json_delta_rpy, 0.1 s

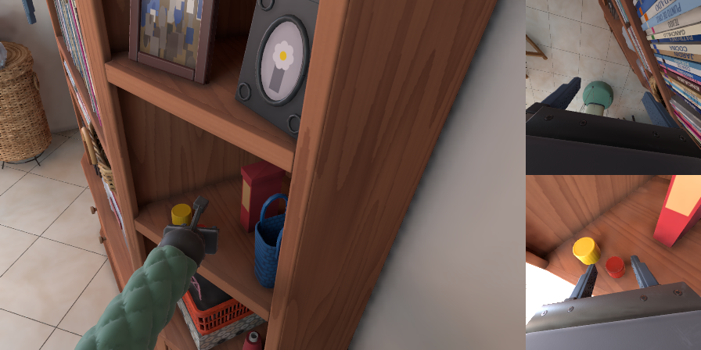R 534 -729 35, 79 18 -59, 22 -98 0, 61. L 829 -83 340, 0 0 -100, 0 -100 0, 110. Camera -59 -995 754, 75 16 -64, 27 -96 7

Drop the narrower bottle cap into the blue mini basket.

{"right": {"position": {"x": 2.4, "y": 1.2, "z": -4.8}, "rotation": {"roll": 0.2, "pitch": 0.2, "yaw": -0.4}}, "left": {"position": {"x": -0.1, "y": 0.6, "z": 0.1}}}
